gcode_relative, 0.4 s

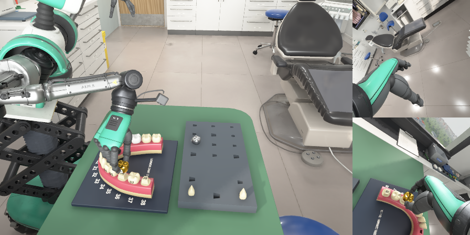R 335 -535 104, 0 -1 -100, -58 -81 1, 13, tips 16 28 124, 17 66 126, 6 45 62, -10 43 56, -22 41 51. L 408 435 279, 0 0 -100, -100 0 0, 96, tips 15 12 123, 21 -106 124, 4 -106 125, -13 -107 122, -28 -104 102. Base. Camera 365 -1063 584, 18 82 -55, 97 -22 -1

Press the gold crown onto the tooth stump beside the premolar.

T1 G91 G1 X-1.1 Y0.6 Z-5.5 A0.4 B0.0 C-0.8 S0.0
